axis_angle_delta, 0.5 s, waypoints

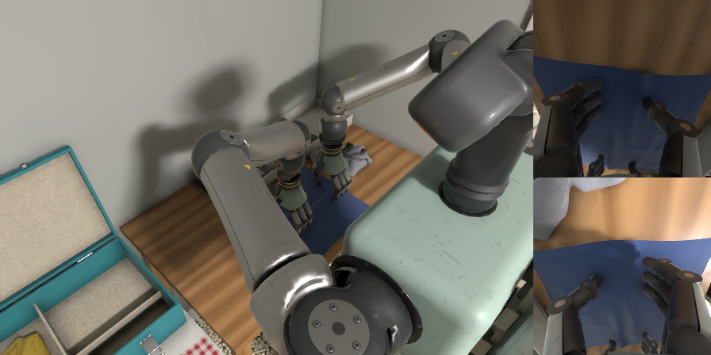R 475 -310 25, -3 0 -100, -100 -2 3, 56, tips 0 -37 145, 23 37 147, 0 37 147, -23 37 147. L 469 -127 26, -3 0 -100, 100 3 -3, 59, tips 0 39 145, 23 -37 146, 0 -37 146, -23 -37 146. Base. Camera -14 406 886, 53 -49 -69, -70 -72 -3

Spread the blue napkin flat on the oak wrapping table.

right position: 0.0 0.0 0.0; rotation: -0.02 -1.00 -0.01 0.6; gripper: 5.2; thumb: 0.0 0.2 0.0; index: 0.0 -0.3 0.0; middle: 0.0 -0.3 0.0; ring: 0.0 -0.3 0.0
left position: 0.0 -0.1 0.0; rotation: 0.65 -0.76 -0.04 0.5; gripper: 5.3; thumb: 0.0 -0.4 0.0; index: 0.0 0.3 0.0; middle: 0.0 0.3 0.0; ring: 0.0 0.3 0.0
base: 0.0 0.0 0.0
